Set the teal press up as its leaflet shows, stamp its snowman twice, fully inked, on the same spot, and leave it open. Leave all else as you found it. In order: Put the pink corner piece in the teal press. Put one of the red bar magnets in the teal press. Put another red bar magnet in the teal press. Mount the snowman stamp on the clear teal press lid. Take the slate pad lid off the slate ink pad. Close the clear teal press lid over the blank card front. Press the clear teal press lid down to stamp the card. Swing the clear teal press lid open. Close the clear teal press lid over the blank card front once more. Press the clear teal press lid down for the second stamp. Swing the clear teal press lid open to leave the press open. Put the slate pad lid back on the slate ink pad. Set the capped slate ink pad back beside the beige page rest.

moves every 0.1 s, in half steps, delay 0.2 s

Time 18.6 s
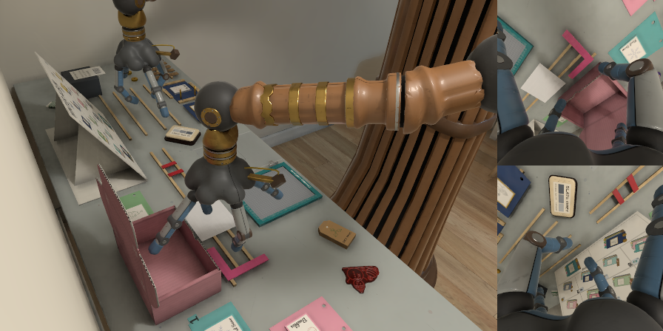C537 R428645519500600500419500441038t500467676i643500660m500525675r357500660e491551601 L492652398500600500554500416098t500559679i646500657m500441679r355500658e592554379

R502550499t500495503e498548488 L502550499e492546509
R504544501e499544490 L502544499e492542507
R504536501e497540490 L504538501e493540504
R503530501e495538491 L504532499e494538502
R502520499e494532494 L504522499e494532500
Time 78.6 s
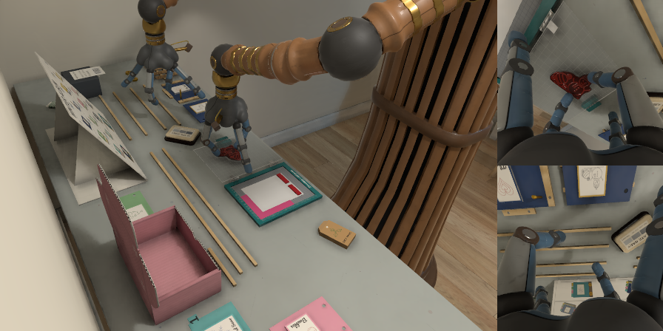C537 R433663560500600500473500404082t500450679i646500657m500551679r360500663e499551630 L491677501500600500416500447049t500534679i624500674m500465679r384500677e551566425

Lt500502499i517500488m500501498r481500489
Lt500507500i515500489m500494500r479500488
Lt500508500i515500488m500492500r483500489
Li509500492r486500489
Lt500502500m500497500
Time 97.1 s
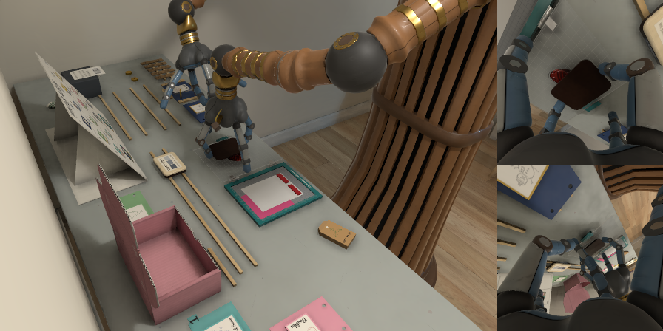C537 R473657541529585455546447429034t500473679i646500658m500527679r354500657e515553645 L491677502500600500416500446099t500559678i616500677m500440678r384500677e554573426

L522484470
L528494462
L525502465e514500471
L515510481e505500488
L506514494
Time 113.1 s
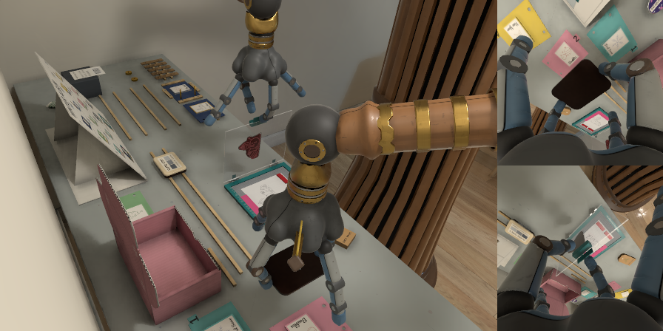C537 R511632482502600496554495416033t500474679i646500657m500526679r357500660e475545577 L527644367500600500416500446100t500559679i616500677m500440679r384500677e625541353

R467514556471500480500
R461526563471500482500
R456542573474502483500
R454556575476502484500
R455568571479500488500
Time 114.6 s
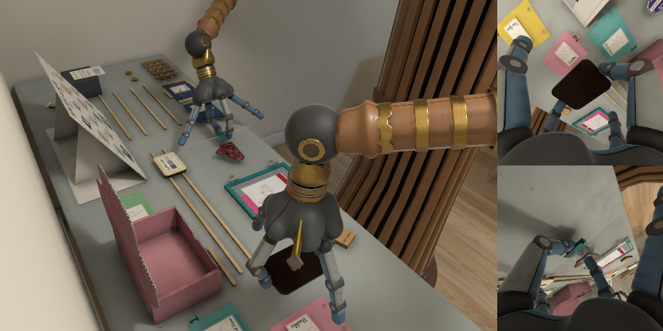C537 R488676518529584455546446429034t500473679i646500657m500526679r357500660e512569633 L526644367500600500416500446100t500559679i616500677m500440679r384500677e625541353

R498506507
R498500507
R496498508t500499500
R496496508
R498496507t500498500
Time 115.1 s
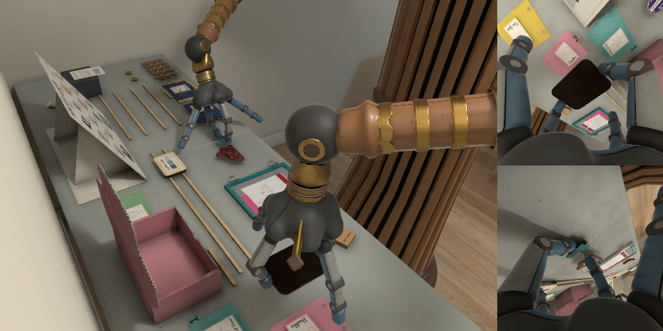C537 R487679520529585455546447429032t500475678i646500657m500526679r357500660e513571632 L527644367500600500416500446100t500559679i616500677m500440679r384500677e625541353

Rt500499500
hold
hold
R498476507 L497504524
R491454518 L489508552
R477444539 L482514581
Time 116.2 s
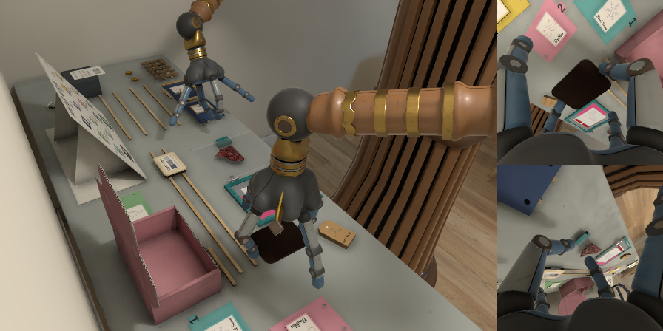C537 R479664532528585456546447429034t500473678i646500657m500526679r357500660e515560641 L521648389500600500416500446100t500559679i616500677m500440679r384500677e614546357

R492484515 L473522613e431532541
L473520613e429534548
L473520615e430532551
L473520615e429530556
L473522615e429532562
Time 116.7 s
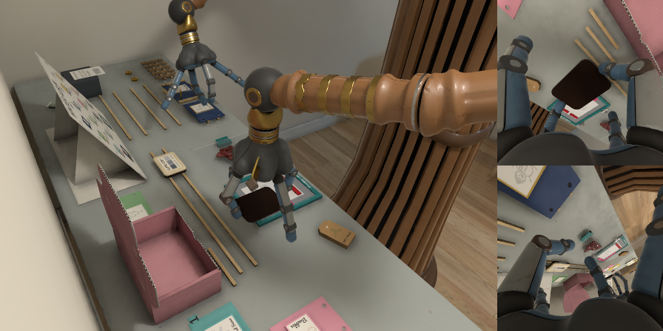C537 R474657541529585455546447429034t500473678i646500657m500526679r357500660e516556645 L512655421501600500416500446100t500559679i616500677m500440679r384500677e596554367

L473520615e431530566
L473520613e432528572
L473522613e434526577
L473524613e438526582
L473526613e441526586
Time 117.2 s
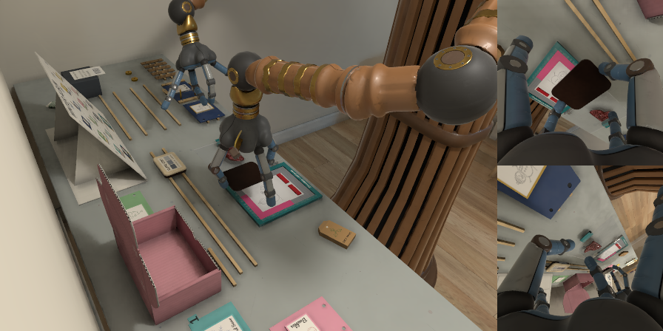C537 R474657541529585455546447429034t500473678i646500657m500526679r357500660e516555645 L504661453501600500416501446100t500559679i616500677m500440679r384500677e576562384

L475528613e445524591
L474528611e448522596
L474530605e455518596
L478526595e461516590
L485520572e474512571
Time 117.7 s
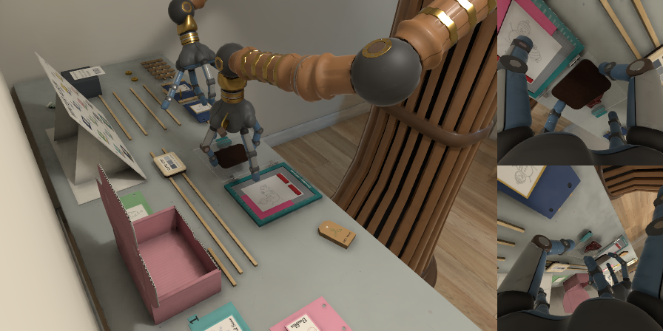C537 R474657541529585455546447429034t500473678i646500657m500526679r357500660e516555645 L496669485501600500416501446100t500559679i616500677m500440679r384500677e560569409

L490514547e484508549
L494512521
L499516504
L501516497
R502498499 L504512499
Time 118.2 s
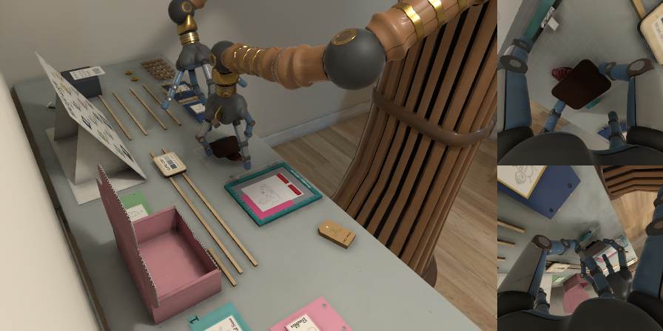C537 R474657541529585455546447429034t500473678i646500657m500526679r357500660e516555645 L491675502501600500416501446100t500559679i616500677m500440679r384500677e553572426

hold
L504506499
hold
hold
hold
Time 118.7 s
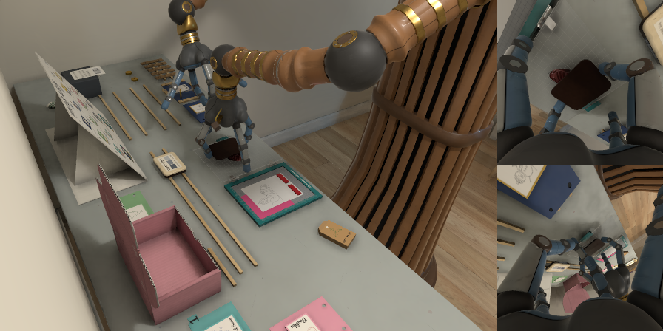C537 R474657541529585455546447429034t500473678i646500657m500526679r357500660e516555645 L491677502500600500416500446099t500559678i616500677m500440678r384500677e554573426

L504504499
L504496499
L505486496
L514482483
L522482470
L527492464
L525502465
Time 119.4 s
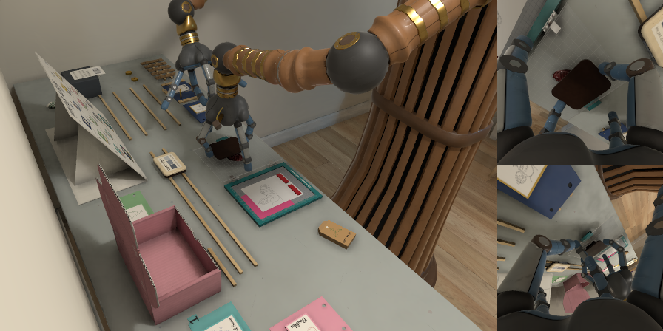C537 R473657541529585455546447429034t500473678i646500657m500526679r357500660e516555645 L492675500500600500416500446100t500559679i616500677m500440678r384500677e555572424

L516510478
L506514492
L502514499
L503512501e495498510
hold
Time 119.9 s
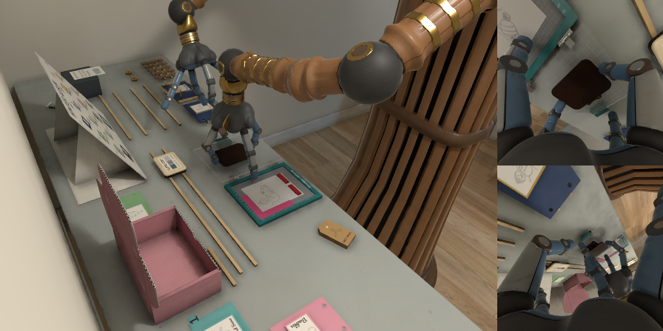C537 R474657541529585455546447429034t500473678i646500657m500526679r357500660e516555645 L496676494500600500416500446100t500559679i616500677m500440678r384500677e559574417

hold
hold
hold
R510508486 L503484497
R519520473 L507464487
R530530457 L513458454
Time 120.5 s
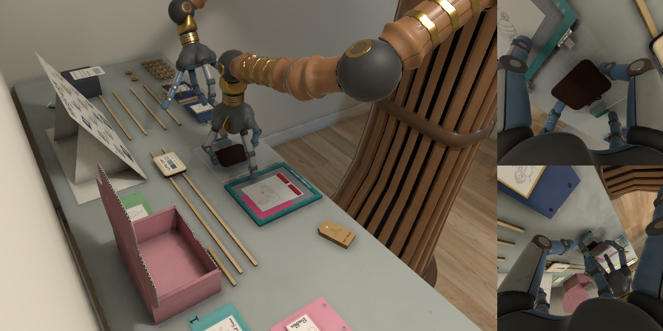C537 R474657541529585455546447429034t500473678i646500657m500526679r357500660e516555645 L496677494500600500416500446099t500559679i616500677m500440678r384500677e558573417

R536536447 L522462416
R538540446e487530471 L527466393e541478416
R536538449 L530470388e546474414
R526528462 L529472386e550474419
R520518477 L529472386
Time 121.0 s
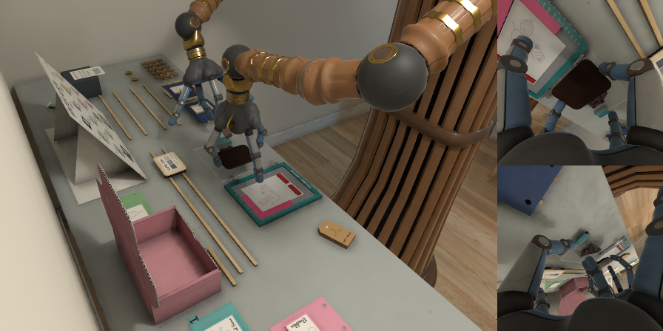C537 R481666529529585455546447429034t500473678i646500657m500526679r357500660e514562639 L500668478499600500416500446100t500560679i616500677m500440678r384500677e565569401

R510508491 L529472386
L529474386
L529476386e558468438
L529476386e559466442
L529474386e561470447
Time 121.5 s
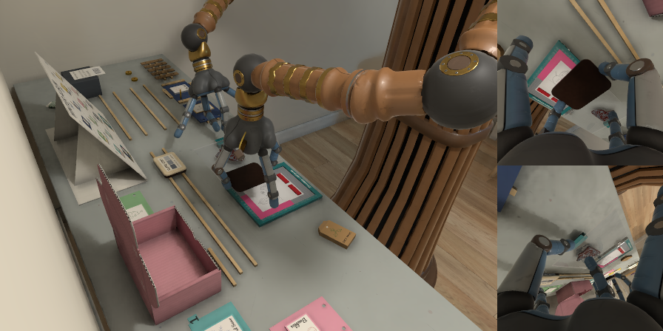C537 R485671523529585455546447429034t500473678i646500657m500526679r357500660e513566636 L507661447500600500416500446100t500560679i616500677m500440678r384500677e582562379

L529474386e562468451
L530476388e560468456
L529476386e559468461
L529474386e558470465
L529474386e557470469
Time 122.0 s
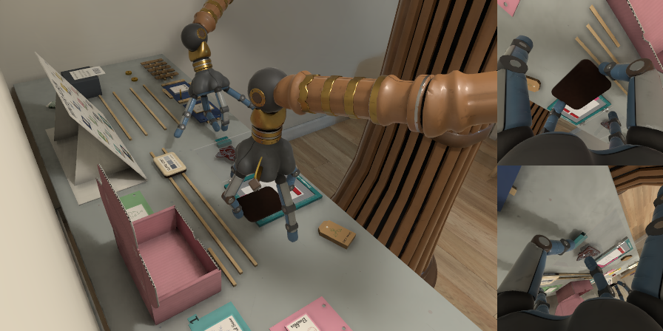C537 R485671523529585455546447429034t500473678i646500657m500526679r357500660e513566636 L514655419500600500416500446100t500560679i616500677m500440678r384500677e601553364

L529476386e554470472
L530476388e552474477
L527476393e545476482
L524478404e536478487
L519484427e524482490
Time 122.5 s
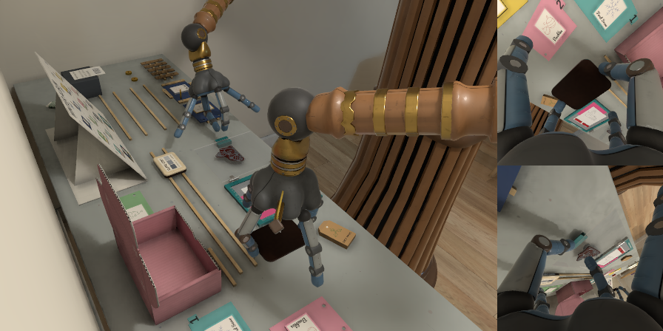C537 R485671523529585455546447429034t500473678i646500657m500526679r357500660e513566636 L522648384500600500416500446100t500560679i616500677m500440678r384500677e618545355

L513488454
L507494477
hold
L503498501
hold
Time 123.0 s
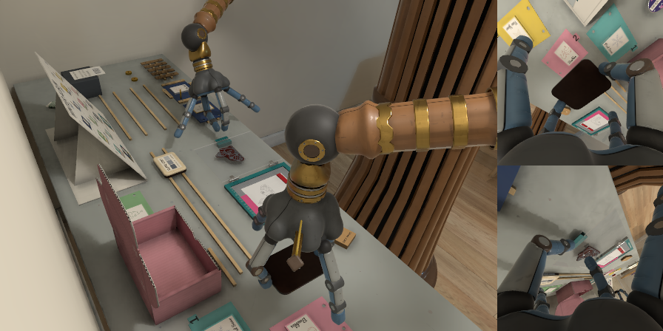C537 R485671523529585455546447429034t500473678i646500657m500526679r357500660e513566636 L527644367500600500416500446100t500560679i616500677m500440678r384500677e625540353

R502500499
R506514494
R509528489
R511532488
R510526491
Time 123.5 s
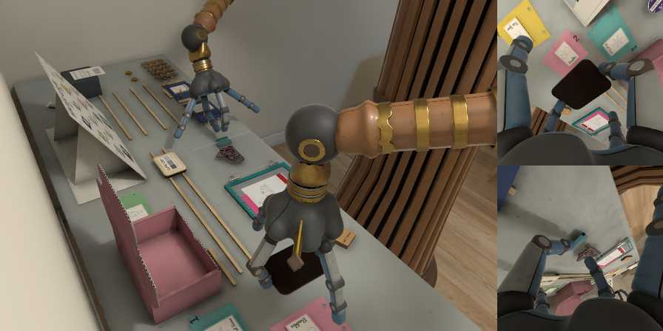C537 R485673523529585455546447429034t500473678i646500657m500526679r357500660e513567635 L527644367500600500416500446100t500560679i616500677m500440678r384500677e625540353

R509516489
R510506486
R511500488
R511496488t500500501
R510486491
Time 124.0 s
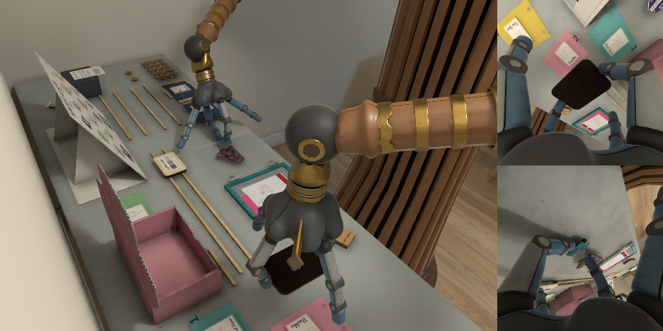C537 R487679520529585456546447429034t500473678i646500657m500526679r357500660e513571632 L527644367500600500416500446100t500560679i616500677m500440678r384500677e625540353

R503472497t500501500
R503454497t500502499e488474508
R506440494t500502499
R511428488503500503500t500502499
R517420480508500504500t500502500
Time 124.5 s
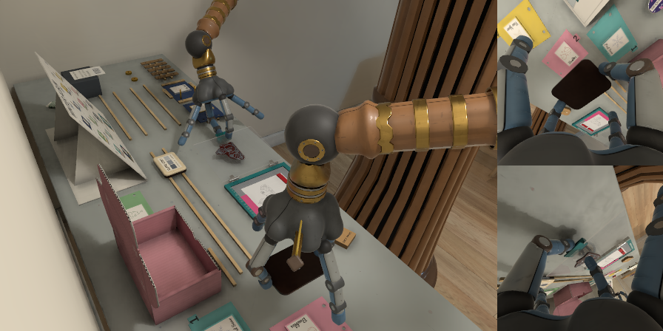C537 R488673518529585456546447429035t500472679i646500657m500526679r357500660e512568633 L527644367500600500416500446100t500560679i616500677m500440678r384500677e625540353

R523414467513500508500
R530414455519500513500
R538418442523498514500t500502499
R544424434523498514500e417456417
R550432426523500514500t500501499e416466394
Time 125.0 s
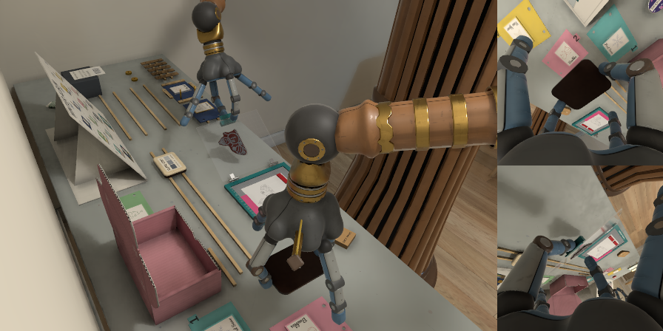C537 R492654512524590462548456425033t500473679i646500657m500526679r357500660e503555632 L527644367500600500416500446100t500560679i616500677m500440678r384500677e625540353

R553442421523500514500e421480376
R554456420521500514500e436504365
R552468425521500514500e447508357
R546480433523500514500
R540490441526498515500t500499500
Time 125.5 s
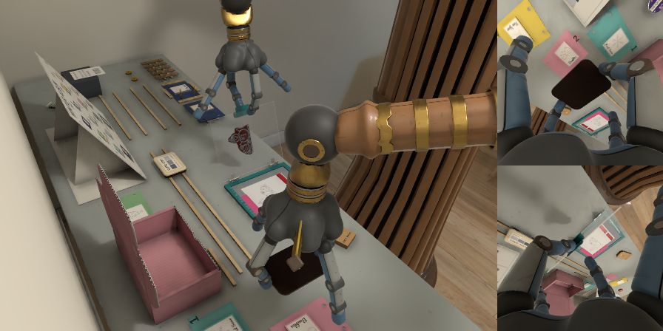C537 R505635491509598485553482417033t500474679i646500657m500526679r357500660e482548603 L527644367500600500416500446100t500560679i616500677m500440678r384500677e625540353

R538498446527498519500
R538504448529500518500
R538508448529500518500
R536512447529500520500
R537518444529498520500e535500338
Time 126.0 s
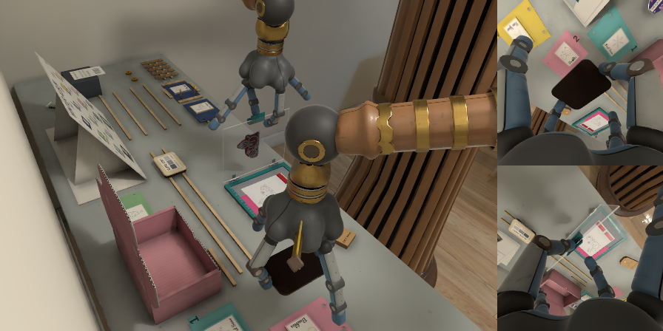C537 R516633475494599510553512416034t500473679i646500657m500526679r357500660e474547561 L527644367500600500416500446100t500560679i616500677m500440678r384500677e625540353

R545534436526498517500e551510343
R547550431522500516500e567526353
R546566433519500515500e578538368
R542574441516498512500e581532384
R537580451511498509500e576526407
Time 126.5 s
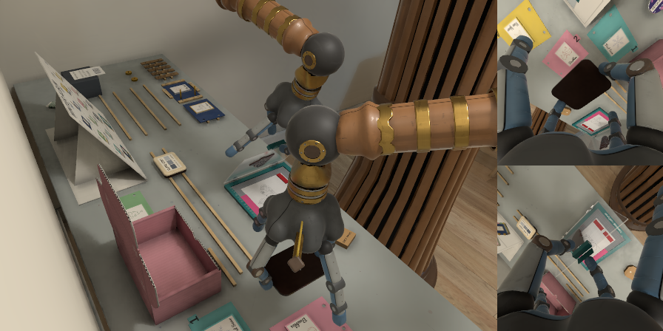C537 R526641458478591536549542423034t500473679i646500657m500527679r357500660e486550517 L527644367500600500416500446100t500560679i616500677m500440678r384500677e625540353

R527584460504500507500e569532432
R519584473e556540459
R513578481e545540477
R507568489497498499500e536534487
R505558494e529528491
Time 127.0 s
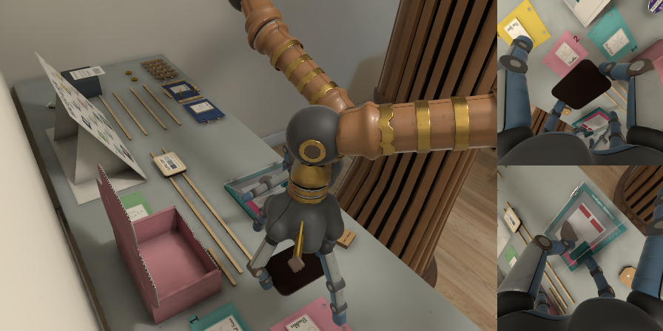C537 R535662445471584546545554429034t500473679i646500657m500527679r357500660e506560494 L527644367500600500416500446100t500560679i616500677m500440678r384500677e625540353

R503544497
R503532497
R503520497m500499499
R503510497
R505504496
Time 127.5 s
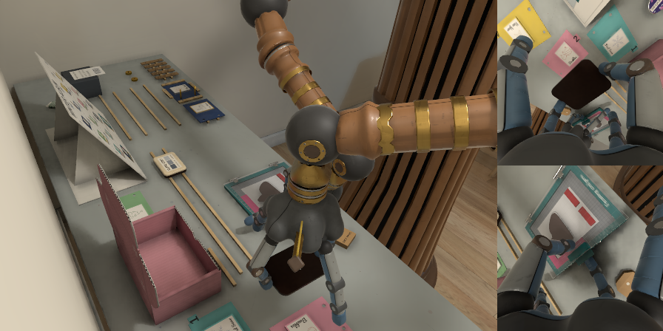C537 R537677442471584546546554429035t500473679i646500657m500527679r357500660e514567491 L527644367500600500416500446100t500560679i616500677m500440678r384500677e625540353

R505500496
R505496494m500499500
R503488497m500500501
R502472499497500499500
R494462508492500496500t500503500m500497500r497500498
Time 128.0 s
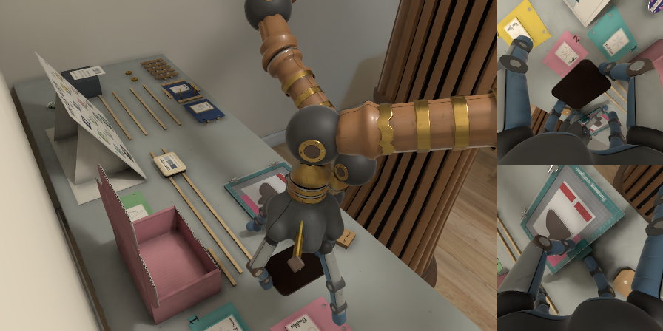C537 R538679440471584545546554429033t500473679i646500657m500526678r357500660e517568490 L527644367500600500416500446100t500560679i616500677m500440678r384500677e625540353

R476468524484500490500t500509500m500492500e434478550
R461482537474500483500t500501500m500497499e410474581
R455492544471500480500t500504498i496500503m500492497r502500502e405474603
R454494546468500479500t500503500i500500499m500497500r499500499e415484617
R456496547468502479500i501500499m500497501e426494632
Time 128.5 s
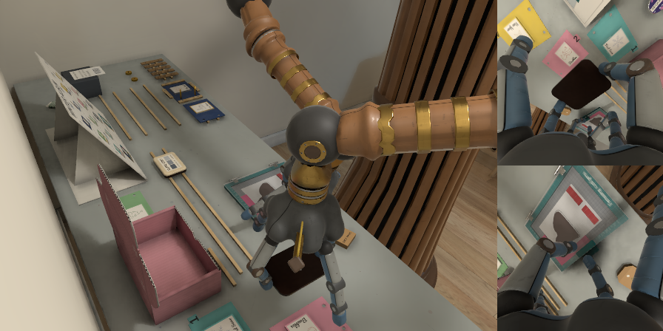C537 R534672444477591534549541423023t500479679i646500657m500521679r355500658e502563501 L527644367500600500416500446100t500560679i616500677m500440678r384500677e625540353

R456498545470502478500t500503501m500498501e440500636
R460508540473500479500t500501500m500499500r498500498e459508624
R468516531476500484500t500504498i497500503m500494497r498500498
R483524520486500490500t500501500i500500501m500499500r497500497
R494528508t500503499i498500502m500496498r498500498
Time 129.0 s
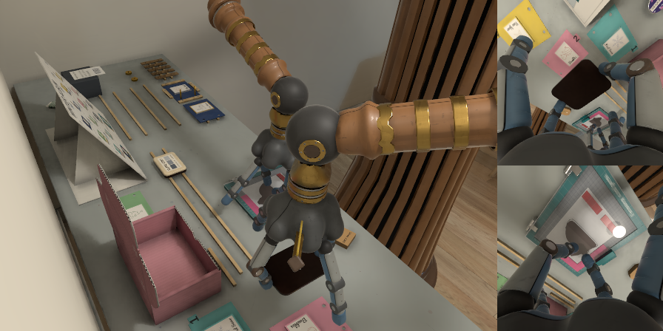C537 R523672453494599509554511416016t500482679i646500657m500517679r357500661e483561536 L527644367500600500416500446100t500560679i616500677m500440678r384500677e625540353

R501528502t500505497i494500505m500493496r501500501
R503522501t500500501i501500499m500501501r495500496
R501518504t500499500i503500497m500500501r495500496
R501520504t500499501i503500498m500498499r499500499
R499522504t500502499i496500503m500495497r506500505
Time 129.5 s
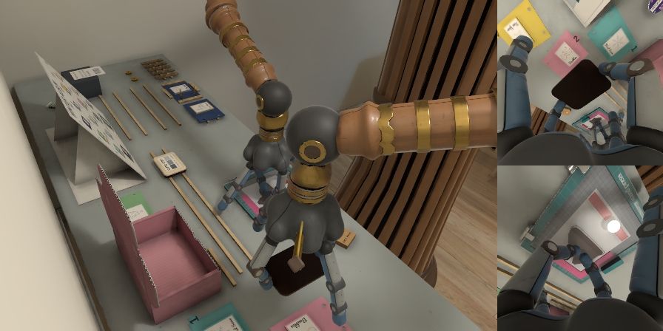C537 R520679456500600500554500416002t500489675i639500663m500511675r359500662e484565543 L527644367500600500416500446100t500560679i616500677m500440678r384500677e625540353

Ri493500506r508500506
R503518501i492500506r508500506
Ri492500506r508500506
R503516501498500501500i492500505r508500505
Ri494500504r508500505
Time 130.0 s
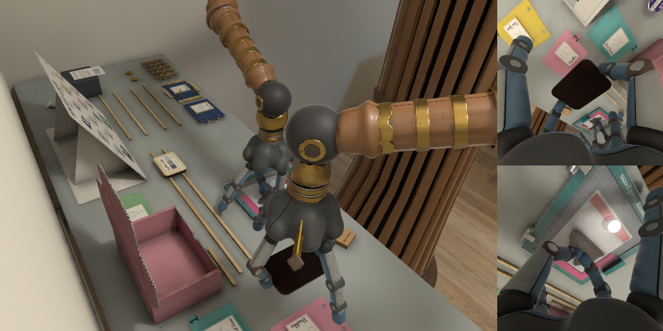C537 R520680456500600500554500416000t500492673i637500665m500508673r363500665e484565543 L527644367500600500416500446100t500560679i616500677m500440678r384500677e625540353

Ri495500503r507500504
Ri495500503r508500504
R503514501t500498502
R503502501t500494503i503500498m500503501r498500499
R504486501t500487505i513500491m500512504r485500491e496490495
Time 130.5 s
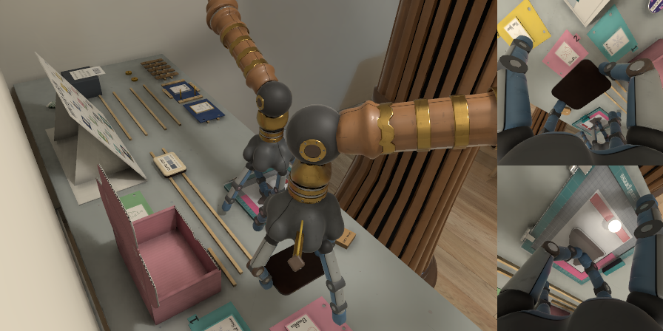C537 R520680456499600500554500416000t500492673i626500673m500508673r375500673e484565543 L527644367500600500416500446100t500560679i616500677m500440678r384500677e625540353

R506466498503500501500t500483505i518500487m500518505r477500484
R509452495505500503500t500487503i517500487r481500486
R527464479516500510500e516500438
R542484461526500517500e539510385
R551496455531500519500e556506357
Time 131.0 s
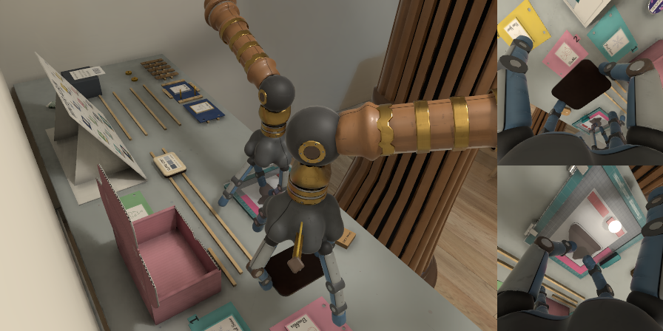C537 R521674455499600502554502416028t500476678i641500662m500523678r358500661e482562541 L527644366500600500416500446100t500560679i616500677m500440678r384500677e625540353

R550498453532500521500e569500354
R551498455530500522500e581502363
R549498457529500520500e590504373
R543498463527500519500
R535498470522498516500
